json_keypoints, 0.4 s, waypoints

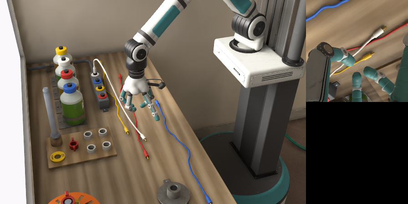R 616 173 97, 2 5 -100, 99 11 3, 24, tips 0 -20 133, 113 -36 129, 12 17 132, -12 16 133, -111 -36 131. Base. Camera 909 1335 998, -24 -77 -59, -95 30 0
{"arm": {"points": [612.9, 166.6, 216.6, 594.1, 170.2, 96.1, 637.8, 174.8, 97.4], "thumb": [0.0, -19.7, 132.6], "index": [112.9, -36.3, 128.9], "middle": [11.8, 16.6, 132.5], "ring": [-11.8, 15.9, 132.8], "little": [-111.1, -35.8, 130.9]}, "base": [0.0, 0.0, 0.000]}

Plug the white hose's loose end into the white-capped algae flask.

{"arm": {"points": [620.4, 224.1, 175.0, 598.7, 219.2, 55.0, 642.0, 229.8, 55.0], "thumb": [0.0, -20.3, 132.1], "index": [113.5, -36.9, 128.2], "middle": [12.0, 17.4, 132.9], "ring": [-11.1, 15.4, 132.2], "little": [-113.3, -36.7, 128.5]}, "base": [-0.1, -0.1, 0.000]}
